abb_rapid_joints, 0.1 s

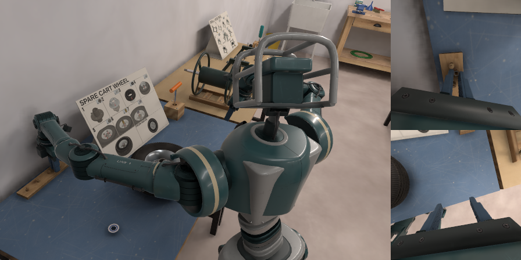R joints 93 56 -69 129 -91 100 41, 392 -199 206, 31 3 -95, 49 -86 14, 64. L joints 80 42 -81 36 -96 86 -80, 587 471 25, 0 0 -100, -96 -28 0, 12. Torso joints 382. Base. Camera -394 574 844, 66 -50 -56, -55 -83 10
T_ROB_R: MoveAbsJ [92.7,56.3,-69.4,129.0,-91.1,100.0,40.7], vmax, fine, tool0;
T_ROB_R: g_MoveTo 63.9;
T_ROB_L: MoveAbsJ [80.4,41.5,-81.4,35.7,-95.9,85.6,-79.7], vmax, fine, tool0;
T_ROB_L: g_MoveTo 12.1;
Set_torso [382.1];
Set_base [0.0,0.0,0.0];

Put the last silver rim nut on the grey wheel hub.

T_ROB_L: MoveAbsJ [81.0,41.8,-81.4,36.4,-96.0,86.3,-79.4], vmax, fine, tool0;
T_ROB_L: g_MoveTo 0.0;
Set_base [-0.1,-0.1,0.0];
